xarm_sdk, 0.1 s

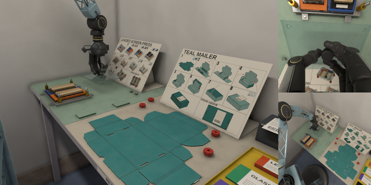R 598 -498 103, 1 0 -100, 94 35 1, 26, tips 0 -19 174, 30 6 173, 0 30 179, -30 6 173. Base. Camera -603 -370 435, 89 -28 -37, -29 -96 1
arm.set_servo_cartesian([597.7, -498.3, 103.4, 179.6, 0.3, 110.8])
arm.set_gripper_position(146)
arm.move_thumb(0.0, -19.3, 174.2)
arm.move_index(30.3, 5.8, 172.6)
arm.move_middle(0.0, 30.0, 179.0)
arm.move_ring(-30.3, 6.1, 172.6)
base.move(0.0, 0.0, 0.0)

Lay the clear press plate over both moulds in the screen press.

arm.set_servo_cartesian([571.6, -429.6, 125.2, 179.8, 0.2, 110.7])
arm.set_gripper_position(62)
arm.move_thumb(0.0, 1.7, 165.1)
arm.move_index(30.3, 5.3, 172.1)
arm.move_middle(0.0, 3.1, 172.0)
arm.move_ring(-30.3, 5.5, 172.1)
base.move(0.1, 0.0, 0.0)
